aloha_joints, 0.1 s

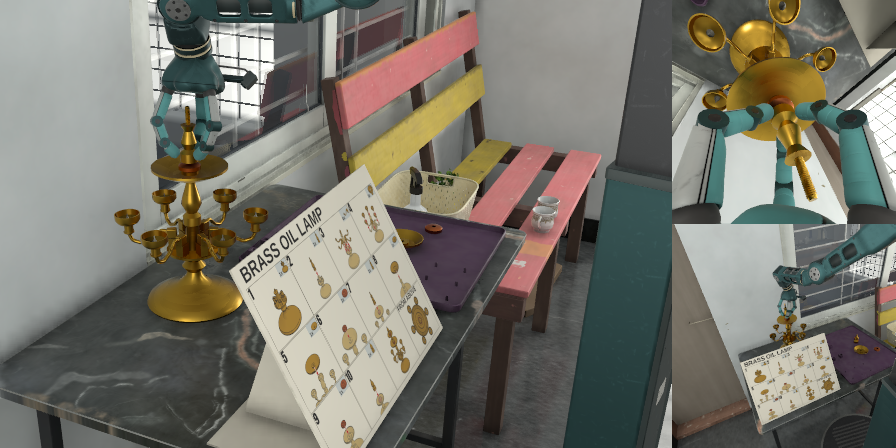R joints -30 50 39 -24 -92 -82, 554 269 272, -10 26 -96, -36 89 28, 29, tips 0 -22 150, 20 12 151, -20 11 151. Torso joints 833. Base. Camera -355 1245 718, 49 -77 -40, -84 -55 3
[-0.524, 0.871, 0.673, -0.415, -1.602, -1.429, 0.20, 0.000, -0.022, 0.150, 0.020, 0.012, 0.151, -0.020, 0.011, 0.151, 0.833, 0.000, 0.000, 0.000]

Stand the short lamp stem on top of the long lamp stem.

[-0.529, 0.861, 0.693, -0.407, -1.422, -1.870, 0.19, 0.000, -0.022, 0.150, 0.018, 0.011, 0.151, -0.019, 0.011, 0.151, 0.833, 0.000, 0.000, 0.000]
